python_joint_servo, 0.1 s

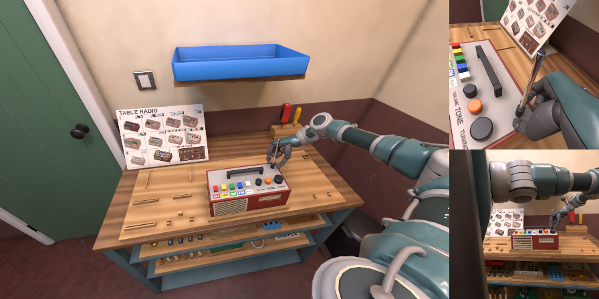R joints 68 91 -81 80 137 -62 -41, 438 -466 159, -15 40 -90, 93 36 0, 13, tips 15 27 124, 15 67 125, 7 44 74, -10 41 66, -22 39 60. Torso joints 724. Base. Head -31 40. Camera 124 -50 636, 66 -39 -64, -51 -86 0
arm.servo_j([1.186, 1.591, -1.418, 1.392, 2.387, -1.074, -0.712])
arm.gripper.move(0.013)
arm.move_thumb(0.015, 0.027, 0.124)
arm.move_index(0.015, 0.067, 0.125)
arm.move_middle(0.007, 0.044, 0.074)
arm.move_ring(-0.010, 0.041, 0.066)
arm.move_little(-0.022, 0.039, 0.060)
torso.move(0.724)
base.move(0.000, 0.000, 0.000)
head.move(-0.532, 0.694)

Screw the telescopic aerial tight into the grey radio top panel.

arm.servo_j([1.221, 1.396, -1.370, 1.128, 2.344, -1.468, -1.026])
arm.move_index(0.015, 0.066, 0.125)
arm.move_ring(-0.010, 0.040, 0.065)
arm.move_little(-0.021, 0.039, 0.059)
